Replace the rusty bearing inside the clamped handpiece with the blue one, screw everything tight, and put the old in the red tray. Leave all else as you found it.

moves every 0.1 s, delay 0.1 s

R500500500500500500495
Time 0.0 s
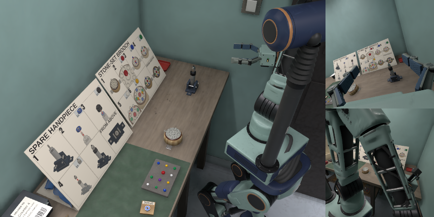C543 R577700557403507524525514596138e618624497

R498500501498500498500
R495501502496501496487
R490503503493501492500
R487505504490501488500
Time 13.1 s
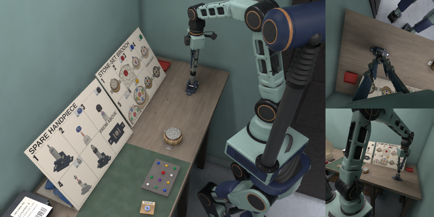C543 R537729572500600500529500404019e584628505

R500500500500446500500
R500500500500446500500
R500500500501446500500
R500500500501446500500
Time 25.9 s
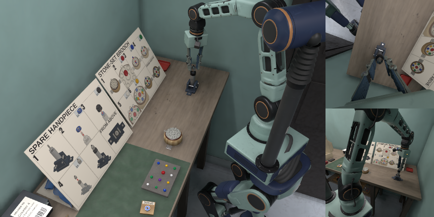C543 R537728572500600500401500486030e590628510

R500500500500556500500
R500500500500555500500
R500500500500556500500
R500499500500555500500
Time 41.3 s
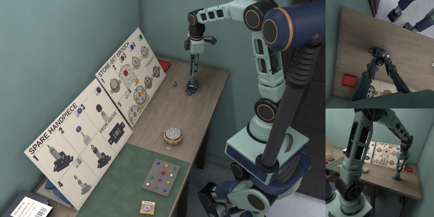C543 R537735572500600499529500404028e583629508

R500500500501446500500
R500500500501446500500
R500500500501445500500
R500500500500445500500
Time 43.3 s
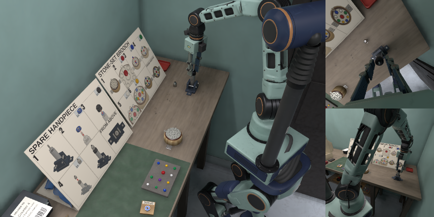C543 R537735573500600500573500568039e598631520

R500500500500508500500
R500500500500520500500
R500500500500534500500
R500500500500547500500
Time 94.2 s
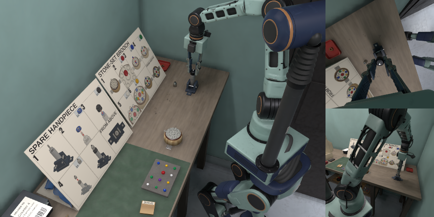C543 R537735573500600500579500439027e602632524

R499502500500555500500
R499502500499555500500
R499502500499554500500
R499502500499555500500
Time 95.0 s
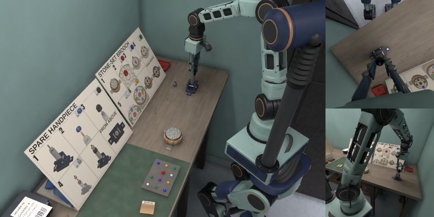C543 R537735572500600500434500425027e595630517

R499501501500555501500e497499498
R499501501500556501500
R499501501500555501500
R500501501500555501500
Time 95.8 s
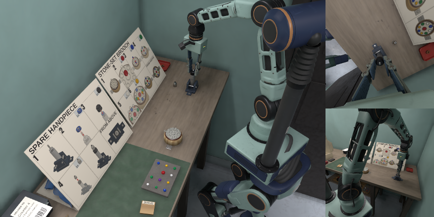C543 R537735572500600500429500570027e591629513

R500501501500555501500
R500501501500555500500
R500500501500556500500
R500500500500555500500e499500498
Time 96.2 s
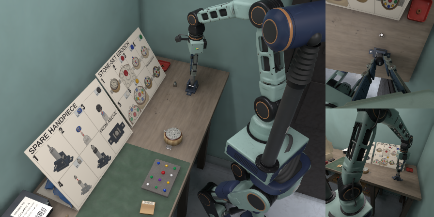C543 R537735572500600500502500600027e588629512

R500500500500552500500
R500501500500537500500e492500494
R500501500500522500500e484500488
R500501500500514500500e478501483
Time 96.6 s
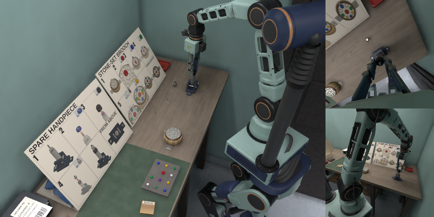C543 R537735572500600500567500574027e586629510

R501501500500512500500e475503481
R500500500500510500500e479503484
hold
hold
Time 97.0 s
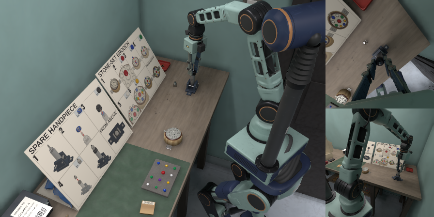C543 R537735572500600500580500560027e577630503

hold
R500500500500500500511
hold
hold
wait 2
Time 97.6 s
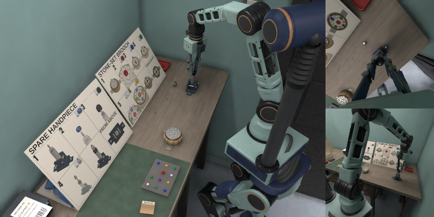C543 R537735572500600500581500559027e577630503

hold
R500500500500494500500
R500500500500483500500
R500500500500469500500
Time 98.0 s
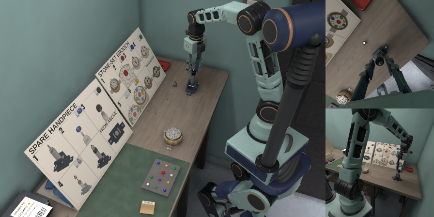C543 R537735572500600500579500562039e577630503

R500500501500456500500
R500500501501448500500
R500500500501445500500
R500500499500444500500
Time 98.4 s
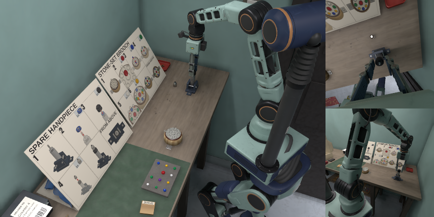C543 R537735573500600500530500595039e579630504

R500500500500444499500
R500500500500444499500
R500500500500444500500
R500500500500445500500
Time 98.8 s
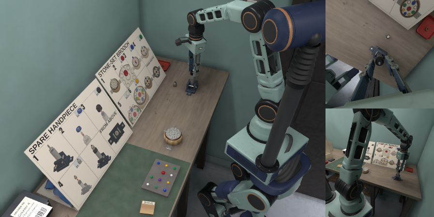C543 R537735572500600500448500586039e581629506

R501500500500445500500
R500500500500444500500
R500500501500445500500
R500500500500445500500
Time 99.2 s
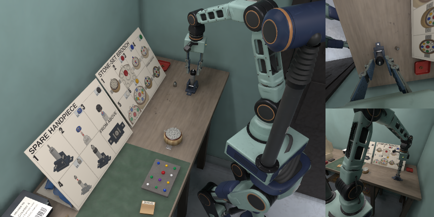C543 R537735572500600500402500520039e583629507

R500500500500444500500
R500500500500445500500
R500500500500444500500
R500500500500444499500
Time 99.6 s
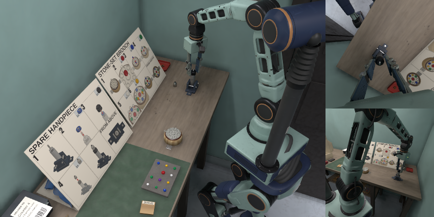C543 R537735572500600500419500441039e585629509

R500500500500445499500
R500500500500444500500
R500500500500444500500
R500500500500444500500
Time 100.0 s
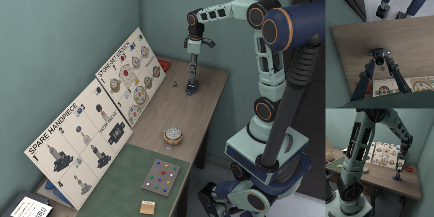C543 R537735572500600500490500401038e587629511

R500501500500444500500
R501500500500445500500
R500500500500445500500
R500500500500444501500
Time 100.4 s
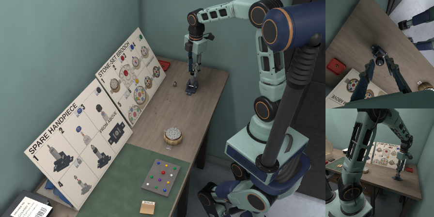C543 R537735572500600500567500426038e589629512

R500500500500444500500
R500500500501445500500
R499500500500445500500
R500500500500450500500
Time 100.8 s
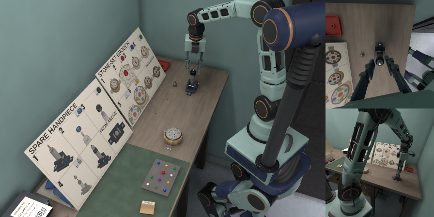C543 R537735572500600500600500500039e591629514

R500500500500460500500
R501500500500474500462
R500500500500487500500
R500500500
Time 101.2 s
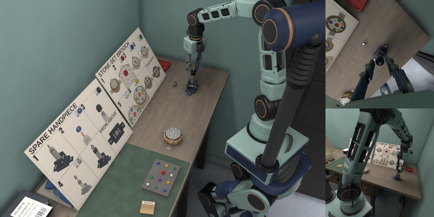C543 R537735572500600500582500557038e592630515

hold
R500500500
hold
R500500500500506500500
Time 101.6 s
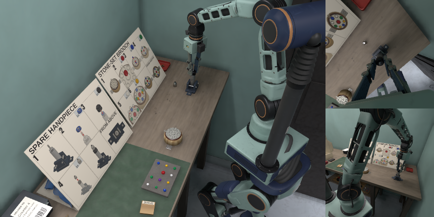C543 R537735573500600500580500560028e593630515

R500500500500517500500
R500500500500531500500
R500500500500545500500
R500500500500552500500
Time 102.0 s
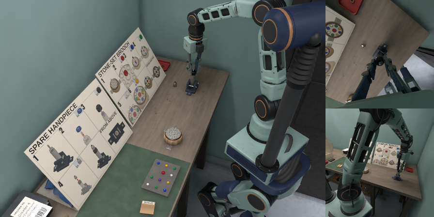C543 R537735573500600500593500537027e592630515

R500500500500554500500
R500500500500556500500
R500500500500556500500
R499500500500555500500
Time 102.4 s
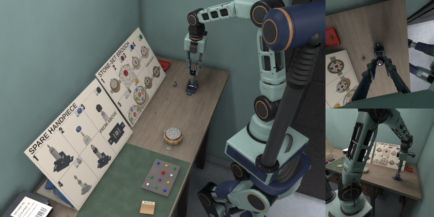C543 R537735573500600500591500459027e590629513

R499500500500556500500
R499500500500556500500
R499500500500555500500
R499500500500556501500
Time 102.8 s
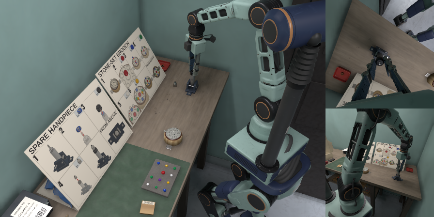C543 R537735572500600500531500405027e588629511

R499500500500556501500
R499500501500555500500
R499500501500556500500
R499500501500555500500
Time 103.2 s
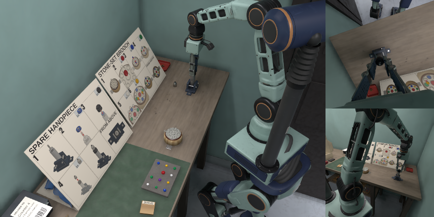C543 R537735572500600500450500414027e586629510

R499500501500555500500
R500501501500556501500
R500501501500556501500
R500501501500556500500
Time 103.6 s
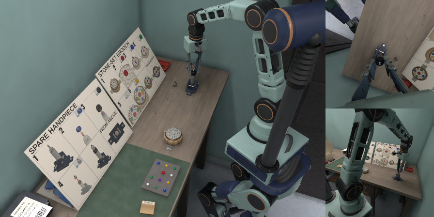C543 R537735572500600500402500478027e584629508

R500501501500556500500
R500501501500556500500
R500501501500555500500
R500500501501556500500
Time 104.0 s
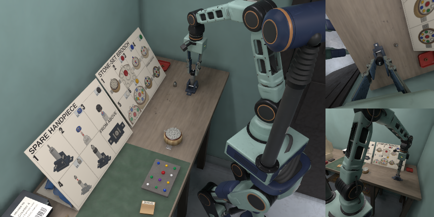C543 R537735572500600500418500558027e582629507

R500500501501556500500
R500500501500556500500
R500500501500556500500
R500500501501555500500
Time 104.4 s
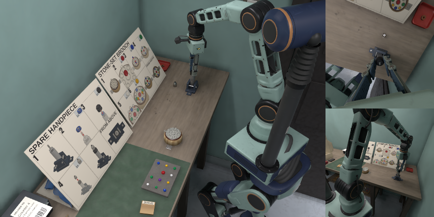C543 R537735572500600499489501599027e580630506

R500500501501556500500
R501500501500550500500
R500500501501540500500
R500500500501526500500
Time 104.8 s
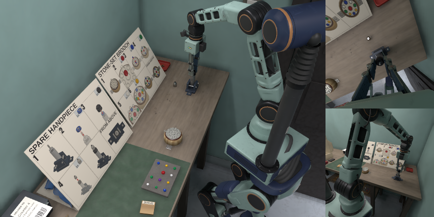C543 R537735572500600499564500577027e577630504

R500500500500513500500
hold
hold
R500500500500500500511
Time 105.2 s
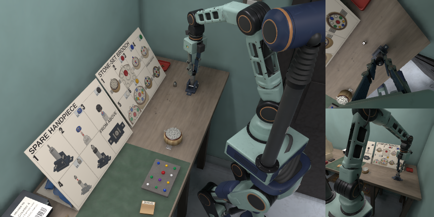C543 R537735572500600500581500559027e577630503

hold
hold
hold
R500500500500498500500
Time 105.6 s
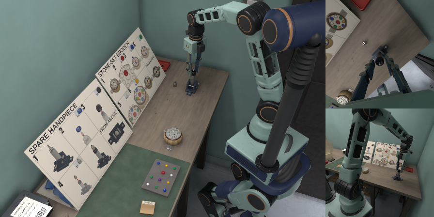C543 R537735572500600500581500559038e577630503

R500500500500489500500
R500500500500477500500
R500500500500462500500
R500500500500450500500
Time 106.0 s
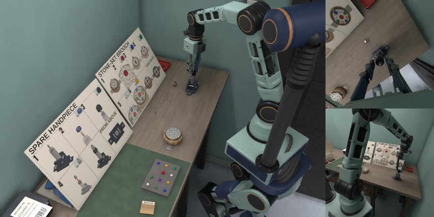C543 R537735572500600500570500572039e577630504

R500500500500445500500
R500500500500445500500
R500500500500444500500
R500500500500444500500
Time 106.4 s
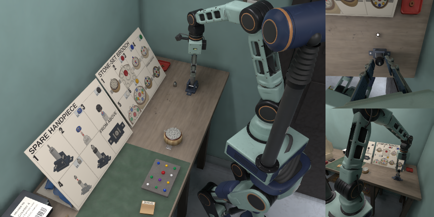C543 R537735572500600500499500600039e580630505

R500501500500444500500
R500501500500445500500
R500500500500445500500
R501499500500445500500
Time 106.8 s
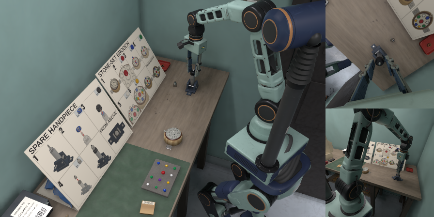C543 R537735572500600500425500566038e582629507

R500500500500444500500
R500500500500444500500
R500500500500444500500
R500500500500445500500
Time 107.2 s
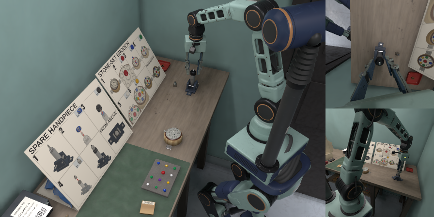C543 R537735572500600500401500488039e584629508

R500500500500445500500
R500500500500445500500
R500500501500445500500
R500500500500445500500
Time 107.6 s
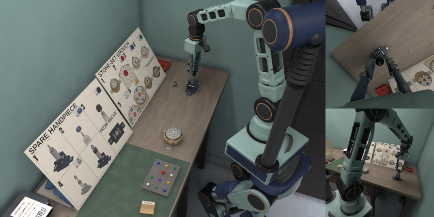C543 R537735572500600500442500418039e586629510

R500500500500444500500
R500500500501445500500
R500500500501445500500
R500500500500445500500
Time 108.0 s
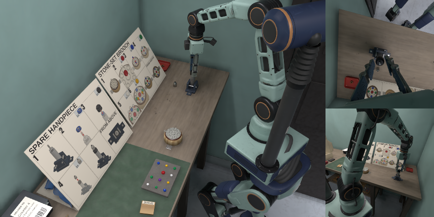C543 R537735573500600500522500402039e588629511

R500500500500445500500
R500500500500445500500
R500500500500444500500
R500500500501444500500
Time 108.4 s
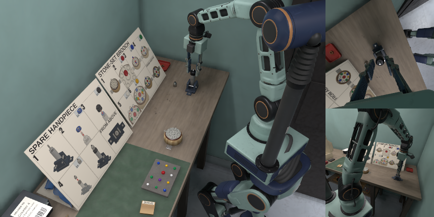C543 R537735572500600500587500450039e590629513

R500500500501445500500
R500500500500446500500
R500500501500454500500e501500502
R500500500500466500462
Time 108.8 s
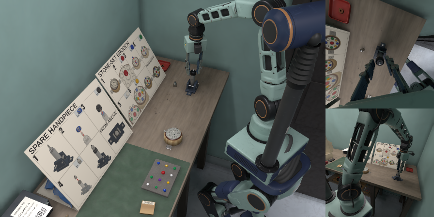C543 R537735572500600500595500530039e592630515

R500500499500481500500
hold
hold
hold
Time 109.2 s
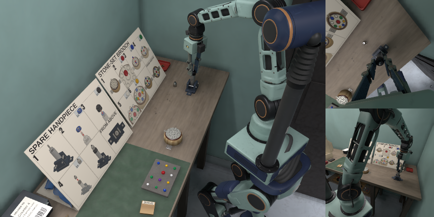C543 R537735572500600500580500559028e592629515

hold
R500500500500502500500
R500500500500511500500
R500500500500523500500
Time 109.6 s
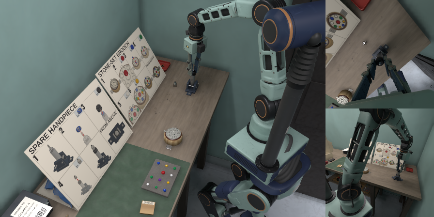C543 R537735572500600500581500558027e592629515

R500500500500537500500
R500500500500547500500
R500500500500553500500
R500500500500554500500
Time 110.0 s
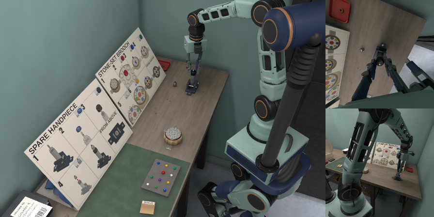C543 R537735572500600500599500511027e591629514

R500500500500553500500
R500500500500553500500
R500500500500554500500
R499500500500554500500
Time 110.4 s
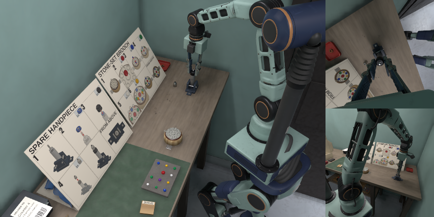C543 R537735572500600500577500436027e589629512

R499500500500554500500
R499500500500554501500
R499500500500553501500
R499500501500554501500
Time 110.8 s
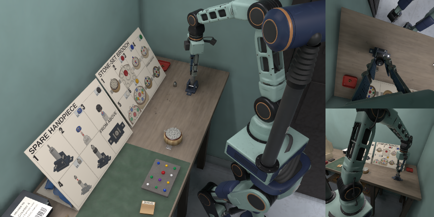C543 R537735572500600500507500400027e587629511

R499500501500553500500
R499500501500554500500
R500500501500554501500
R500500501500554501500
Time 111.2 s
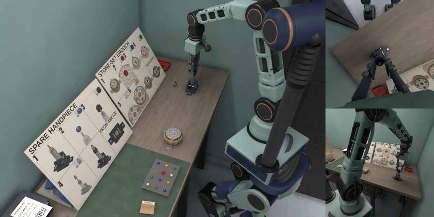C543 R537735572501600500433500426027e585629509

R500500501500553501500
R500500501500554500500
R500500501500554500500
R500500501500554501500
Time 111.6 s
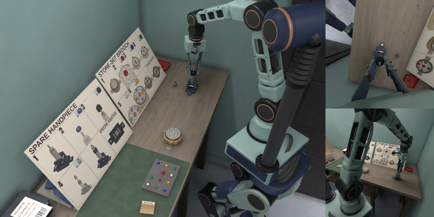C543 R537735572501600500400501498027e583629508

R500500501500554501500
R500500501501554500500
R500500501501554500500
R500500501500554500500
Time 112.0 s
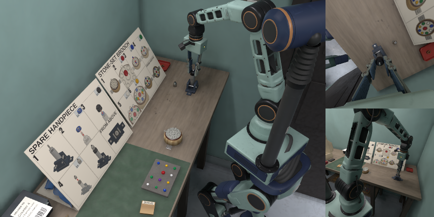C543 R537735572500600500429500570027e581629506

R500500501500554500500
R500500501501554500500
R500500501501554500500
R500500501501553500500
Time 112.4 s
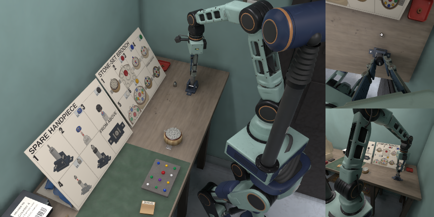C543 R537735572500600500502500600027e579630505

R500500501501548500500
R500500501501542500500
R500500501501532500500
R500500500500522500500
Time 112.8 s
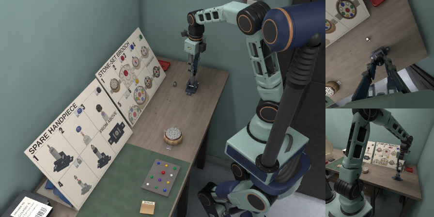C543 R537735572500600500567500574027e576630503

R501501500500519500500e487504491
R501501500500517500500e475507483
R501500500501515499500e472509482
R500500500501510499500e480507487
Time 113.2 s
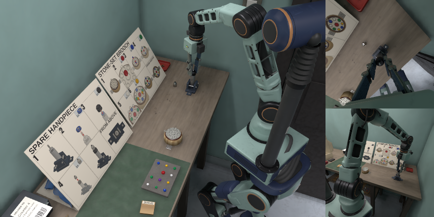C543 R537736572499600499585501553028e571632500

hold
hold
R500500500500501500514
hold
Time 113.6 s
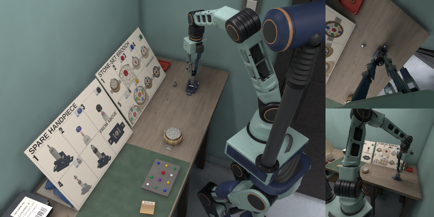C543 R537736572500600500589500545028e566633496

hold
R500500500
R500499500500499500500
R500493500500493500500
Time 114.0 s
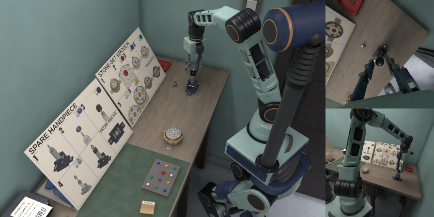C543 R537736572500600500590500545042e566633496

R500485500500485500500
R499476500500474500500
R497470501500463499500
R490476503500456499500
